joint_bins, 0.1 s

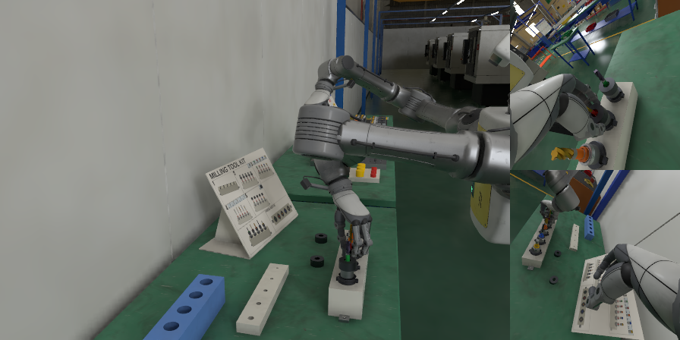R joints 56 82 -24 101 117 -85 -29, 587 -388 355, 0 0 -100, 40 92 0, 8, tips 17 34 123, 18 68 124, 7 47 80, -11 43 71. L joints 96 32 -91 117 123 -93 -127, 428 57 129, 0 0 -100, 71 -70 0, 37, tips 14 -24 134, 26 -77 135, 6 -78 135, -11 -44 67. Torso joints 761. Base. Camera 341 1155 627, 29 -92 -25, -96 -29 -2

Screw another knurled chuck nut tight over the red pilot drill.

128 128 128 128 128 128 128 19 128 128 128 128 128 128 128 128 128 128 128 128 128 126 128 131 123 123 119 90 128 129 128 128 127 128 128 127 128 128 128 128 128 128 128 128
